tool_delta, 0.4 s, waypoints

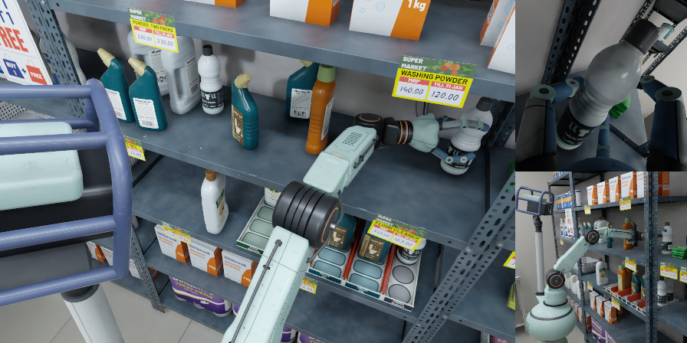R 522 564 727, 100 0 -4, -4 -2 -100, 78, tips 0 -36 148, 41 33 147, -41 32 147. Base. Camera 1071, 0 69 72, 100 0 0

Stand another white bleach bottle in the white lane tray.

R517499497500501498485t500528490i491483499m509484499 B500500500
